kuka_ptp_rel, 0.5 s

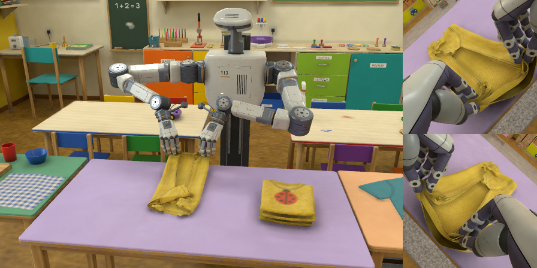R joints 83 82 -103 136 51 -42 51, 419 -230 67, -1 17 -99, 94 34 5, 0, tips 16 39 126, 24 52 126, 4 54 125, -13 47 122, -28 49 109. L joints 67 14 -86 118 32 -84 83, 425 -110 67, -1 -16 -99, -94 34 -5, 0, tips 15 -39 125, 21 -54 127, 4 -54 125, -13 -48 122, -28 -49 109. Torso joints 579. Camera 1933 89 752, -92 -13 -37, -13 99 -1

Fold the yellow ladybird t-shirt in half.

R: PTP_REL {A1 3.57, A2 1.67, A3 3.04, A4 2.82, A5 7.70, A6 -5.74, A7 -3.03}
L: PTP_REL {A1 2.74, A2 -1.24, A3 2.64, A4 1.75, A5 5.54, A6 -4.13, A7 0.71}
L: GRIP(0.0)
